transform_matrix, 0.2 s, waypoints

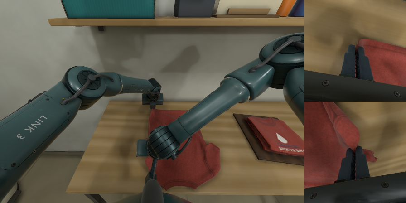R 352 13 884, 37 19 -91, -10 98 17, 4. L 654 0 857, 40 1 -91, 1 -100 -1, 4. Base. Head 0 38. Camera 116 0 1318, 79 0 -62, 0 -100 0
right matrix: -0.924 -0.097 0.371 0.352 -0.026 0.981 0.192 0.013 -0.382 0.168 -0.909 0.884; gripper: 0.004
left matrix: 0.915 0.007 0.404 0.654 0.004 -1.000 0.008 0.000 0.404 -0.006 -0.915 0.857; gripper: 0.004
base: 0.000 0.000 0.000
head: 0.002 0.662

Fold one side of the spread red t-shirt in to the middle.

right matrix: -0.927 -0.061 0.370 0.352 0.020 0.977 0.211 -0.007 -0.374 0.203 -0.905 0.888; gripper: 0.006
left matrix: 0.909 0.007 0.416 0.652 0.004 -1.000 0.008 -0.011 0.416 -0.006 -0.909 0.860; gripper: 0.006
